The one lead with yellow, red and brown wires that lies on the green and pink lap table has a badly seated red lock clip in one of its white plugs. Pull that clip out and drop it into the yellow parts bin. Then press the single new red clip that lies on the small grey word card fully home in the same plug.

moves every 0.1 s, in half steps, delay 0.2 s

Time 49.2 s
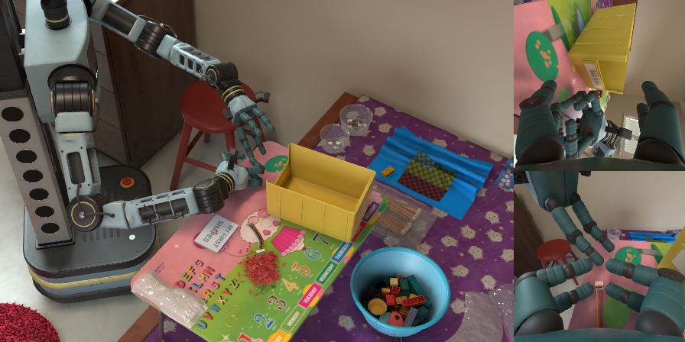C549 R496877590544534583588500453014t519485609i519515609m481515609r481485609e396872545 L504860592546532417515405472112t519566631i519434631m481434631r481566631e427855693

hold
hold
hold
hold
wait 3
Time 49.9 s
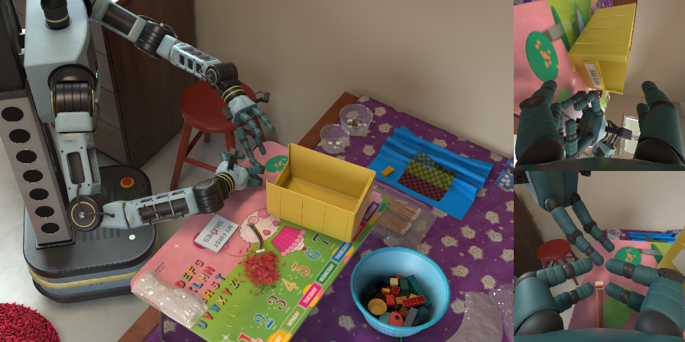C549 R496877590544534583588500453014t519485609i519515609m481515609r481485609e396872545 L504860592546532417515405472112t519566631i519434631m481434631r481566631e427855693

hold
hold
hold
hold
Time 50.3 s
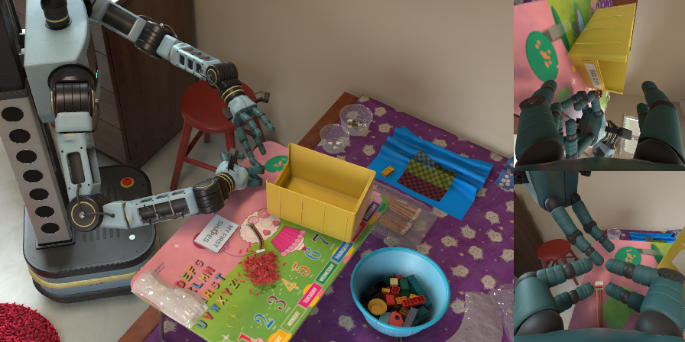C549 R496877590544534583588500453014t519485609i519515609m481515609r481485609e396872545 L504860592546532417515405472112t519566631i519434631m481434631r481566631e427855693

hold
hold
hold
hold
